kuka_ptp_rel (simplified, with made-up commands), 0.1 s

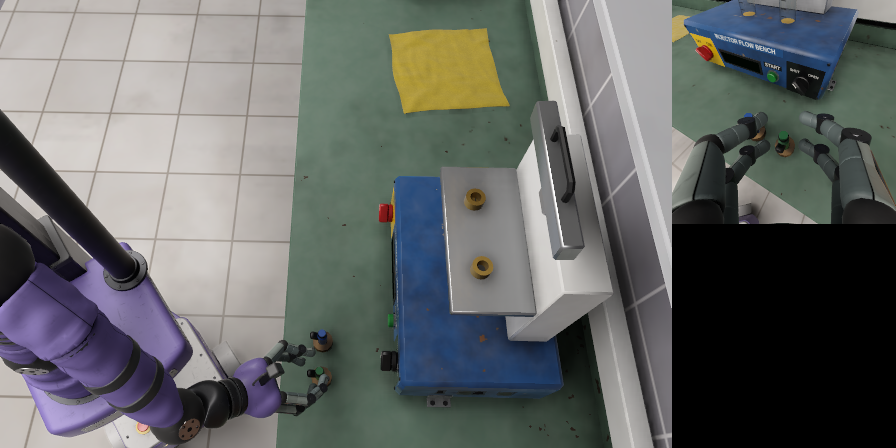R joints -58 13 -32 141 103 48 -53, 352 342 117, 12 79 -60, 99 -15 0, 34, tips 18 -25 147, 18 25 147, -18 25 147, -18 -25 147. Torso joints 516. Camera 530 273 1077, -36 25 -90, 58 81 0

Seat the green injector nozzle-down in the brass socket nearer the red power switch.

PTP_REL {A1 -0.04, A2 0.57, A3 0.18, A4 0.03, A5 0.80, A6 0.22, A7 -0.64}
GRIP(24.6)
SET_thumb({thumb_x 0.0, thumb_y 2.3, thumb_z -1.0})
SET_index({index_x 0.0, index_y -3.8, index_z -1.5})
SET_middle({middle_x 0.0, middle_y -3.8, middle_z -1.5})
SET_ring({ring_x 0.0, ring_y 3.8, ring_z -1.5})
